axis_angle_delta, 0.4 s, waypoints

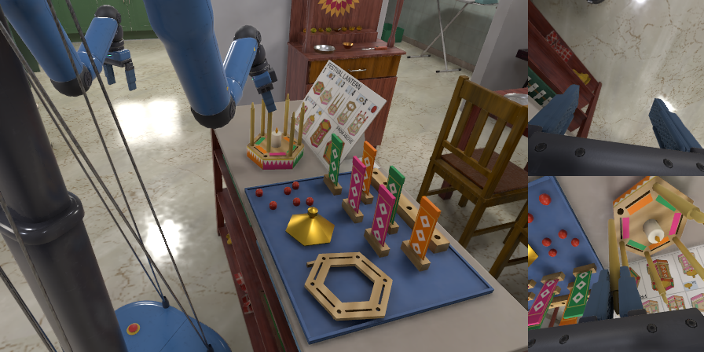R 586 -137 1050, 21 -27 -94, 77 64 -1, 14. L 482 418 1044, 0 0 -100, 0 100 0, 94. Base. Camera -376 -631 1535, 72 38 -57, 48 -87 3

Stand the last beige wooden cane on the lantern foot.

right position: 1.4 1.9 -2.6; rotation: 0.53 -0.46 0.71 1.1; gripper: 0.0
left position: 0.0 0.0 0.0
base: 0.0 0.0 0.0
